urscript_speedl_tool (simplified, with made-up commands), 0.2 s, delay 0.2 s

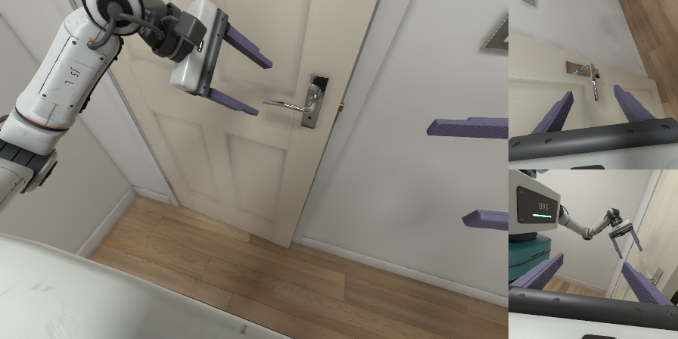R 259 205 173, -99 7 16, 15 -10 98, 128. L 7 232 412, 68 64 35, -29 68 -68, 89. Camera 1315, 0 77 63, 100 0 0

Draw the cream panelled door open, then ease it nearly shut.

right: speedl(in_tool([0.000, 0.000, 0.000, 0.00, 0.00, 0.00]), a=5)
right: rq_move(0)
left: speedl(in_tool([0.003, 0.000, -0.016, 0.00, 0.00, 0.00]), a=5)
left: rq_move(1)
